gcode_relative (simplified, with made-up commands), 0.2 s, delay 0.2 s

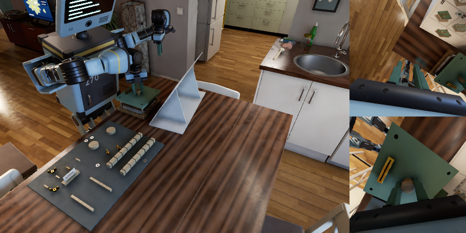R 360 46 106, 0 0 -100, 60 80 0, 31. L 290 334 217, 1 -1 -100, 44 -90 1, 29. Base. Camera 1154 -691 780, -46 63 -63, 81 59 0

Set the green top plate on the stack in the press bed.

T1 G91 G1 X0.2 Y-0.1 Z-4.1 A0.0 B0.0 C0.0 S24.8
